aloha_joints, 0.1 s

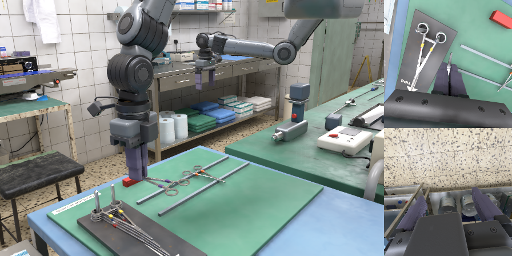R joints 25 -6 -19 77 11 -102 8, 551 -92 972, 0 0 -100, 0 -100 0, 94. L joints -18 107 -69 81 -3 26 -76, 102 762 973, 0 0 -100, 16 -99 0, 8. Torso joints 584. Base. Camera -383 1188 1278, 59 -74 -31, -79 -62 -1
[-0.312, 1.876, -1.201, 1.409, -0.048, 0.453, -1.327, 0.08, 0.438, -0.109, -0.326, 1.336, 0.199, -1.788, 0.146, 1.00, 0.584, 0.000, 0.000, 0.000]

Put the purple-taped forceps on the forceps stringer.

[-0.274, 1.817, -1.291, 1.265, 0.001, 0.544, -1.207, 0.00, 0.437, -0.109, -0.327, 1.336, 0.199, -1.788, 0.147, 1.00, 0.584, 0.000, 0.000, 0.000]
